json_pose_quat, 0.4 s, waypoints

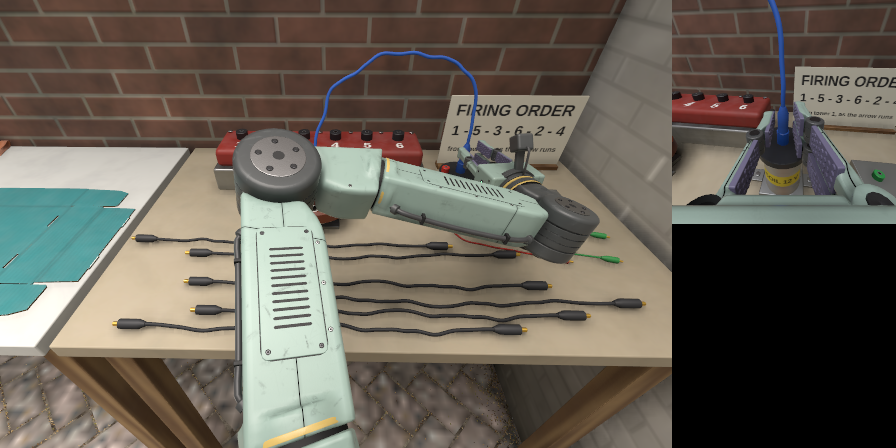R 820 -225 1004, 98 15 -10, 15 -99 0, 23. Base. Camera 241 5 1308, 76 4 -65, 6 -100 0
{"arm": {"position": [0.820, -0.225, 1.004], "rotation": [0.052, -0.739, -0.056, -0.669], "gripper": 0.023}, "base": [0.000, 0.000, 0.000]}

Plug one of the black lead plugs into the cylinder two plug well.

{"arm": {"position": [0.784, -0.207, 1.013], "rotation": [-0.086, -0.724, 0.126, -0.673]}}
